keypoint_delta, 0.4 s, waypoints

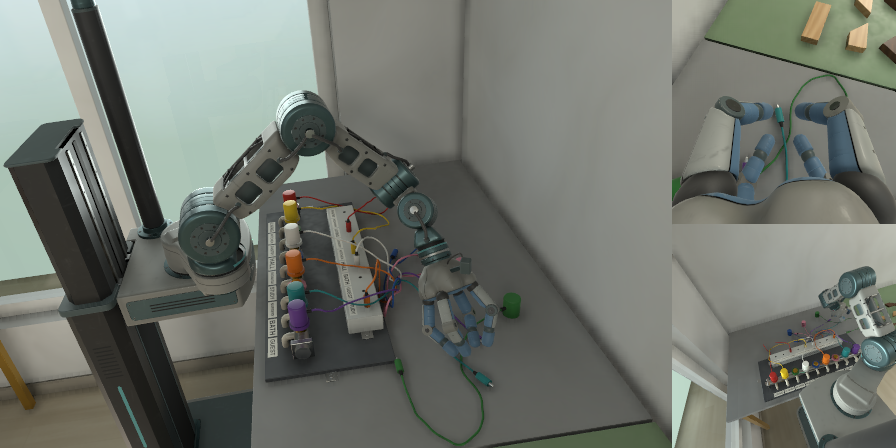R 175 720 730, 26 75 -61, -86 47 20, 46, tips 0 -33 157, 33 0 157, 0 33 157, -32 0 157. Base. Camera 782, -5 52 85, 100 10 0

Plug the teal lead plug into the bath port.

R504532494494502501510494497t500505500i494500500m500496500r506500499 B500500500
